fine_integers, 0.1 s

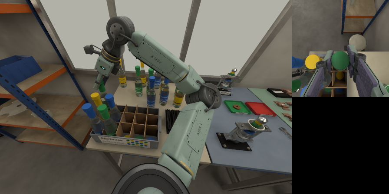R 582 258 258, 1 57 -82, 100 -1 1, 30. Base. Head 6 42. Camera 240 9 507, 74 8 -67, 11 -99 0
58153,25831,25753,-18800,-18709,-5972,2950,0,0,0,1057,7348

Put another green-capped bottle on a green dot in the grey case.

58163,25770,23284,-18827,-18737,-5891,0,-24,15,-1,1044,7337
